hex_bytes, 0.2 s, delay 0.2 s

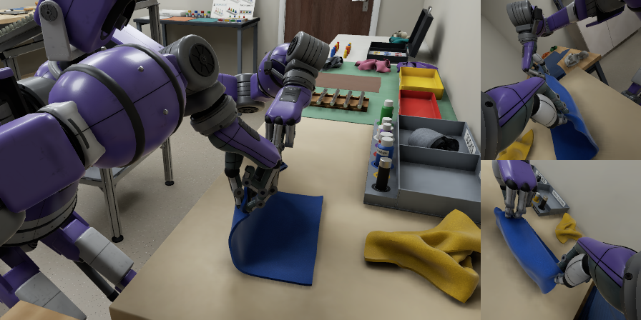R 10 323 511, -10 99 -3, 99 11 8, 0, tips 14 39 125, 26 49 125, 6 52 126, -11 43 56. L 71 337 697, -6 99 -14, 40 15 91, 0, tips 14 -38 125, 24 -51 126, 7 -52 127, -10 -43 55. Base. Camera 455, 0 45 89, 100 0 0

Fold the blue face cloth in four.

7D08A484B8537DE877FF080080080080080080080080080080080080078980D8617DB7F87F8FFF800800800800800800800800800800800800800800800
